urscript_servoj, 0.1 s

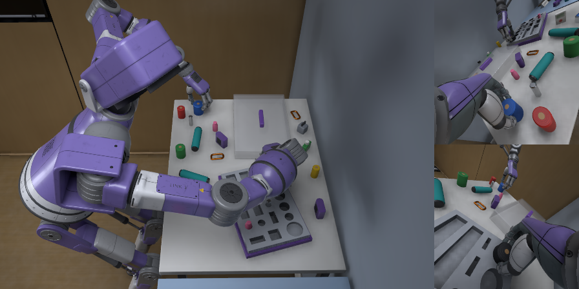R joints 105 9 -90 59 112 -61 -65, 536 86 53, 0 0 -100, -26 97 0, 42, tips 15 17 124, 24 74 125, 6 74 125, -11 43 56. L joints 96 115 -105 120 116 -23 -52, 287 422 46, 0 0 -100, -87 49 0, 36, tips 15 -20 125, 24 -72 126, 6 -72 125, -10 -41 66. Torso joints 380. Base. Camera 351 -761 1141, 1 66 -75, 100 -1 0
servoj([1.8338, 0.1580, -1.5682, 1.0338, 1.9534, -1.0700, -1.1427]) # right
rq_move(143) # right
set_thumb([0.015, 0.017, 0.124]) # right
set_index([0.024, 0.074, 0.125]) # right
set_middle([0.006, 0.074, 0.125]) # right
set_ring([-0.011, 0.043, 0.056]) # right
servoj([1.6796, 2.0076, -1.8337, 2.0963, 2.0223, -0.3956, -0.9151]) # left
rq_move(158) # left
set_thumb([0.015, -0.020, 0.125]) # left
set_index([0.024, -0.072, 0.126]) # left
set_middle([0.006, -0.072, 0.125]) # left
set_ring([-0.010, -0.041, 0.066]) # left
set_torso([0.380])
set_base([0.000, 0.000, 0.0000])

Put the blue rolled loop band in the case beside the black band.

rq_move(135) # right
set_thumb([0.015, 0.015, 0.124]) # right
set_index([0.024, 0.076, 0.125]) # right
set_middle([0.006, 0.076, 0.125]) # right
rq_move(199) # left
set_thumb([0.015, -0.021, 0.124]) # left
set_index([0.024, -0.069, 0.125]) # left
set_middle([0.006, -0.071, 0.125]) # left
